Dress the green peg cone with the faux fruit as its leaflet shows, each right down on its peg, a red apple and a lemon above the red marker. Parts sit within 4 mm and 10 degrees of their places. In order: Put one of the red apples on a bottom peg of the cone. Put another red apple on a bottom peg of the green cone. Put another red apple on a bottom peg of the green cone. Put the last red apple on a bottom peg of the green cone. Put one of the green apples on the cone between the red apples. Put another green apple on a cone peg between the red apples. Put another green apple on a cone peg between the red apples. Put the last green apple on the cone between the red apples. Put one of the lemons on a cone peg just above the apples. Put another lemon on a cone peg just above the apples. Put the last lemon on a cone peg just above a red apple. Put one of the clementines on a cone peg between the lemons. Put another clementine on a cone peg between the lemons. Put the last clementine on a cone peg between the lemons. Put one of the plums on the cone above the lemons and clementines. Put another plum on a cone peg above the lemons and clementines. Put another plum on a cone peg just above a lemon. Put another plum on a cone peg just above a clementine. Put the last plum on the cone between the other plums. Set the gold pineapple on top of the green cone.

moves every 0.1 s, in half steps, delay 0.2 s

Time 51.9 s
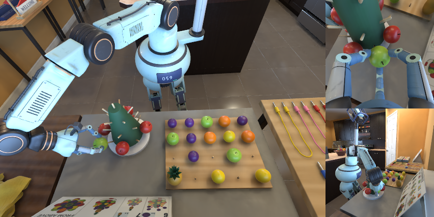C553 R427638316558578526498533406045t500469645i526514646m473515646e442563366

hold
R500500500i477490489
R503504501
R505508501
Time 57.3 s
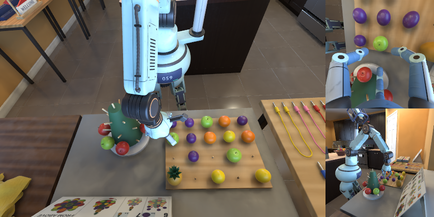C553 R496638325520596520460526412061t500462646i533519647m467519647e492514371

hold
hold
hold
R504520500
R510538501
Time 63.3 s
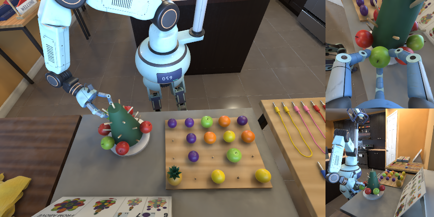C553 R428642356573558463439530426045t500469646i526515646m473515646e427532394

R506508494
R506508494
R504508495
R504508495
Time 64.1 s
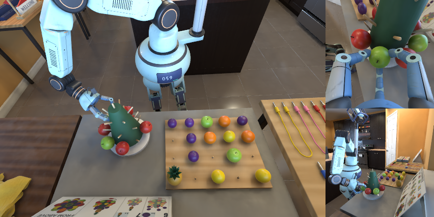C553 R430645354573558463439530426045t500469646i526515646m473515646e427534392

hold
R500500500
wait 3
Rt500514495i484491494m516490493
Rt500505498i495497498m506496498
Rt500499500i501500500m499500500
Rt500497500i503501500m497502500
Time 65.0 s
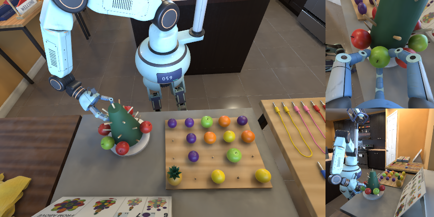C553 R430645354573558463439530426046t500468646i527514646m473515646e427534393

Rt500495500i504502500m496502500
Rt500493500i506504500m494504500
Rt500495500
hold
R498498501t500500501m499501501
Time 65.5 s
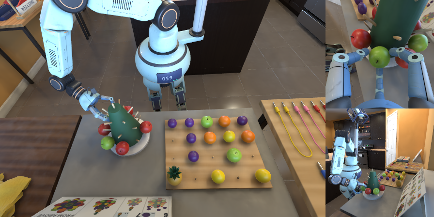C553 R430645354573558463439530426059t500461646i532518646m468518646e427534392

R485488507i501501501
R471474513
R469462510500498504500
R472448501500496507500
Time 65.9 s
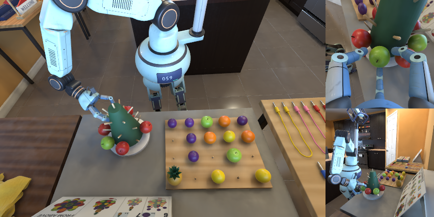C553 R429644355573558463439530426063t500460647i534519646m466520647e427534393

R483430487501492513500
R494414475502488518500
R509404464501484521500
R520406460502484522500
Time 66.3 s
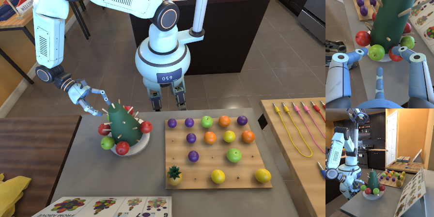C553 R423632355570562466440526424064t500460647i535520647m466520647e430526396

R533408454502482522500
R545414451502480522500
R559424447501478521500
R569436448502476518500
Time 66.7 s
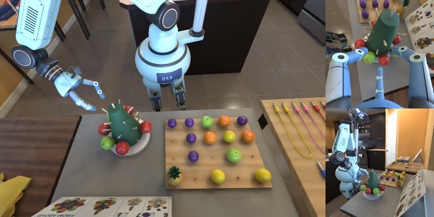C553 R427612347562574475446517418063t500460647i535520647m466520647e446510396

R577448446503474517500
R584460446502474515500
R591470446503474512500
R594480450505474511500
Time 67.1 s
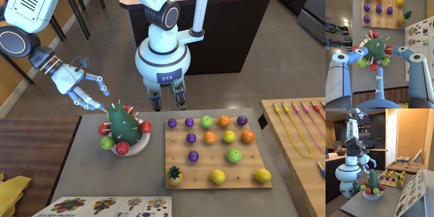C553 R444597334553584488461511408063t500460647i535520647m466520647e466500394

R595488451504474510500
R596494453502476511500
R598500457502476511500
R600506460502476508500
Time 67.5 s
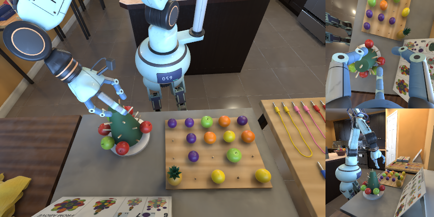C553 R462593325547588499477511403063t500460647i535520647m466520647e475499391

R600512464504478507500
R602516468502478508500
R600520472502480508500
R600526476502480508500
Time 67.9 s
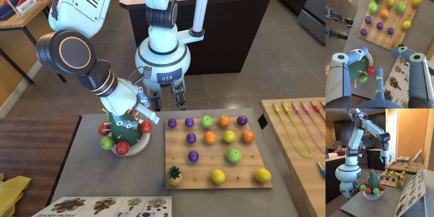C553 R484594316539592510494513401063t500460647i535520647m466519647e484501386

R600530476502480508500
R600534479500482507500
R599540482500482507500
R597544485501482509500
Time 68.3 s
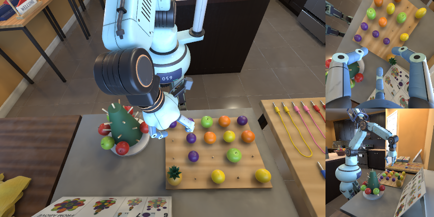C553 R508601310529594518510516402063t500460647i535520647m466519647e497507378

R594548485501484509500
R595552486501484509500
R590556487498484508500
R588558486496486509500
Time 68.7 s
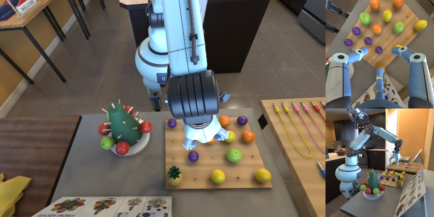C553 R529611307520595522522518404063t500460647i535520647m466519647e508516370

R585562490496488509500
R581566490495488508500
R574570495495490508500
R560568498496492505500
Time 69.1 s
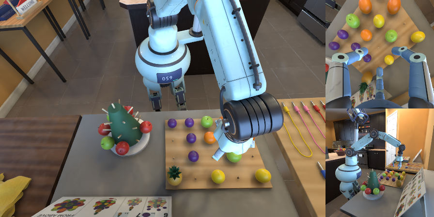C553 R546622305511597522530518406063t500460647i535520647m466519647e517525366

R537556503497494502500
R519544505
R509524504498498501500
hold
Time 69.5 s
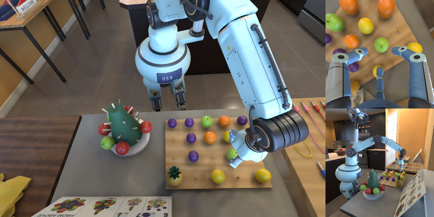C553 R559638304505598521536518408063t500460647i535520647m466519647e527537362

hold
hold
hold
R500518504
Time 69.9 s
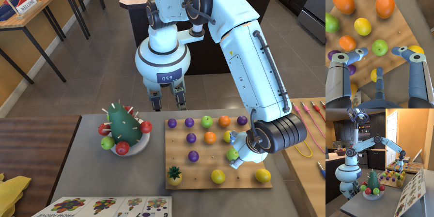C553 R560640304505598520536517408063t500460647i535520647m466519647e528537362

R502538508
R503548512
R503548512
R502540508
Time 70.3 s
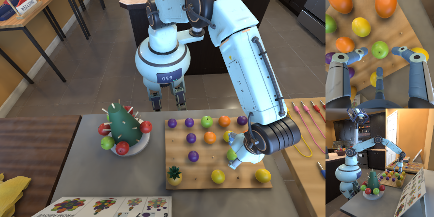C553 R560646306505598520536517408063t500460647i535520647m466519647e528540362

R501528506
R502514503
hold
R500500500
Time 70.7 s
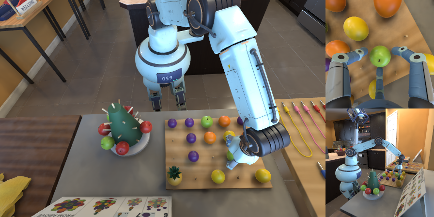C553 R561653307505598520536517408063t500460647i535520647m466519647e529543361

hold
Rt500506500i495498500m505497500
hold
Rt500506500i495497500m505497500
Rt500505500i495497500m505497500
Rt500502499i498499499m502499499
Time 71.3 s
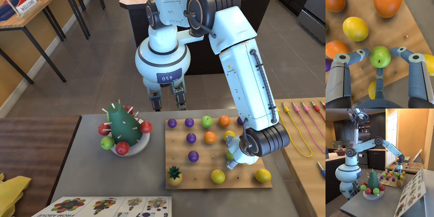C553 R561653307505598520536517408054t500466647i531518647m470517647e529543361

Rt500507498i492495497m508495497
Rt500511496i486492495m514492495
Rt500516494i481489492m519489492
R500498500t500516494i481489492m519489492
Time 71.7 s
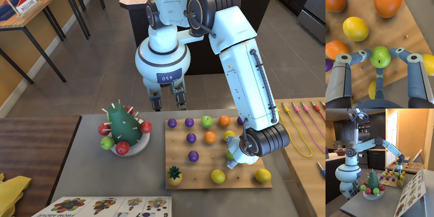C553 R561653307505598520536517408047t500469646i528516646m473515646e529543361

R500480500t500515495
R496462500t500514495i482489493m518490493
R483456503504498502500
R467458508506496506500
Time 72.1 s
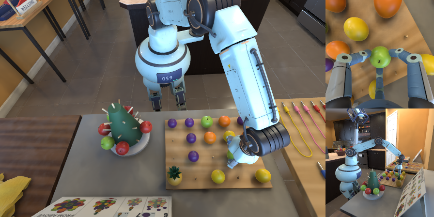C553 R561650307505598520536517408045t500470646i527516646m474515646e529540362

R445458510511494510500i483490493m517491493
R427460514515490512500
R413462516516490514500
R408466514517490516500t500513496i484490494
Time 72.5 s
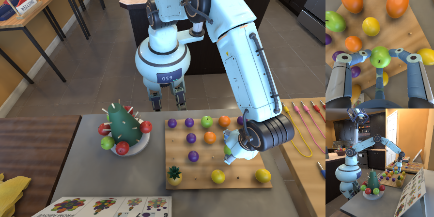C553 R554642309500597524538522410045t500470646i527516646m474515646e526536363

R405468514518490517500
R402472513518490517500
R402476508518492515500m516491494
R401480507519492516500t500512496i484490494m515491494
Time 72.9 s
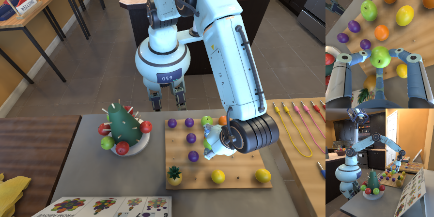C553 R531633313486592536541539418045t500470646i527516646m474515646e518532362

R400486505519490516500i485491494
R402492504521490515500m514492494
R400498501522490517500
R397506497522490517500
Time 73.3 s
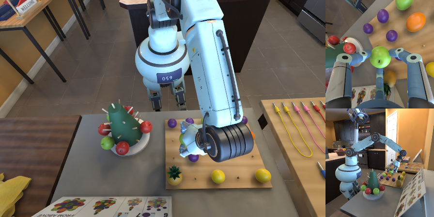C553 R511629315476585546541552425045t500470646i527516646m474515646e512533360

R401516495524490516500
R404524496525488518500
R413530499524488516500
R424536502521490515500
